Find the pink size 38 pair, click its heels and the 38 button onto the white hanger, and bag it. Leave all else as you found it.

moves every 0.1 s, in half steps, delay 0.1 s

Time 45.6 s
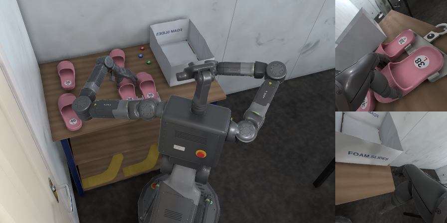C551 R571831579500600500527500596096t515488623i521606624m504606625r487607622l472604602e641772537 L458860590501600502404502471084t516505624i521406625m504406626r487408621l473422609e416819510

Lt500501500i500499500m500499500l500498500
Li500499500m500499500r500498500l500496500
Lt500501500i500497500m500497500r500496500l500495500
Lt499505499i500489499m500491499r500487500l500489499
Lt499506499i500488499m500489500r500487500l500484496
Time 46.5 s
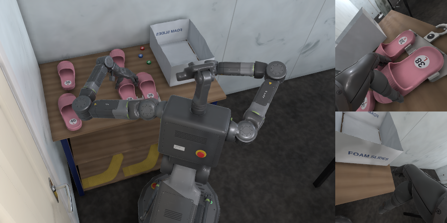C551 R570831579500600500526500596096t515488623i521606624m504606625r487607622l472604602e641772537 L458860590501600502404502471096t515514623i521397625m504394625r487393621l472398603e416819511

hold
Ll500499500
L501494498l500499500
L501492496l500498499
L505488486501500502500
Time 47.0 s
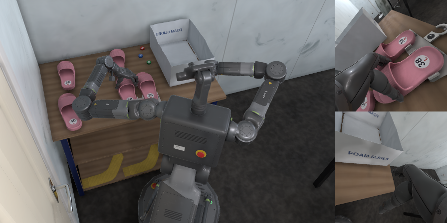C551 R571831579500600500527500596096t515488623i521606624m504606625r487607622l472604602e641772537 L458860590501600502404502471096t515512623i521398625m504394625r487393621l472397603e416819511

L511488470499500504500
L517488448498498507500
L522492428494496510500
L517494419494496510500
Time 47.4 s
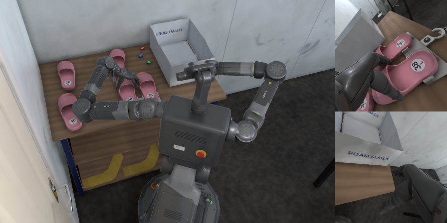C551 R571831579500600500526500596096t515488623i521606624m504606625r487607622l472604602e641772537 L460858583498600501405499470096t515512623i521398625m504394625r487393621l472396602e416824504

L507496417493496512500
L486498425493498512500e510524444
L469498432493500514500e508514446
L462500444495500512500
